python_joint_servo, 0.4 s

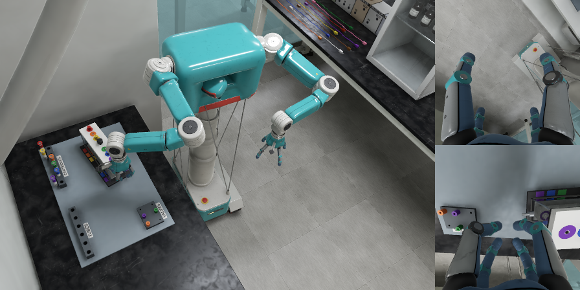R joints 88 7 123 123 103 80 -80, 254 -520 150, -1 0 -100, -81 59 1, 30, tips 0 -21 123, 22 0 123, 0 22 123, -22 0 123. L joints 67 43 -71 111 -104 88 -10, 394 138 152, 0 0 -100, 0 -100 0, 126, tips 0 73 123, 73 0 123, 0 -73 123, -73 0 123. Torso joints 506. Base. Camera 1141 -642 1483, -52 33 -79, 44 89 9
right.servo_j([1.535, 0.121, 2.145, 2.150, 1.806, 1.388, -1.398])
right.gripper.move(0.030)
right.move_thumb(0.000, -0.021, 0.123)
right.move_index(0.022, 0.000, 0.123)
right.move_middle(0.000, 0.022, 0.123)
right.move_ring(-0.022, 0.000, 0.123)
left.servo_j([1.177, 0.752, -1.246, 1.932, -1.813, 1.527, -0.181])
left.gripper.move(0.126)
left.move_thumb(0.000, 0.073, 0.123)
left.move_index(0.073, 0.000, 0.123)
left.move_middle(0.000, -0.073, 0.123)
left.move_ring(-0.073, 0.000, 0.123)
torso.move(0.506)
base.move(0.000, 0.000, 0.000)

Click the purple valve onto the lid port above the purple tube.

right.servo_j([1.536, 0.032, 2.202, 1.890, 1.802, 1.281, -1.025])
right.move_index(0.021, 0.000, 0.123)
left.servo_j([1.177, 0.751, -1.246, 1.931, -1.813, 1.527, -0.182])
